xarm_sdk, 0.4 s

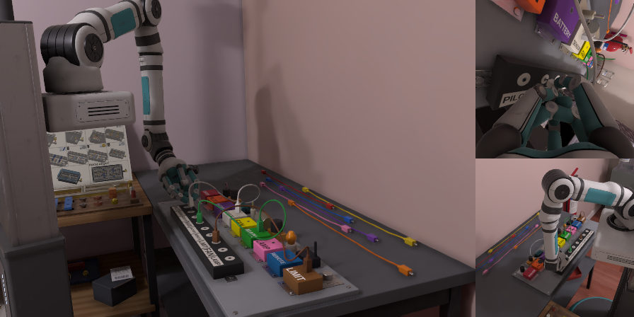R 350 13 77, 3 -78 -62, -61 -51 61, 15, tips 0 11 131, 12 -5 146, -13 -19 86, -8 10 146, 14 8 112. Base. Camera -225 -1129 445, 54 82 -19, 83 -56 -4
arm.set_servo_cartesian([350.4, 12.9, 77.4, 135.7, -29.6, -24.3])
arm.set_gripper_position(83)
arm.move_thumb(0.0, 11.3, 130.7)
arm.move_index(12.2, -5.1, 145.9)
arm.move_middle(-13.5, -18.5, 85.6)
arm.move_ring(-8.4, 9.7, 145.7)
arm.move_little(14.1, 7.9, 111.5)
base.move(0.0, 0.0, 0.0)

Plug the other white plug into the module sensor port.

arm.set_servo_cartesian([347.3, 8.1, 72.2, 135.7, -29.9, -24.4])
arm.set_gripper_position(68)
arm.move_thumb(0.0, 18.3, 122.5)
arm.move_index(3.9, -0.7, 141.3)
arm.move_middle(-12.6, -16.7, 92.7)
arm.move_ring(-0.5, 3.7, 140.7)
arm.move_little(19.5, 6.4, 102.5)
base.move(-0.1, 0.0, 0.0)
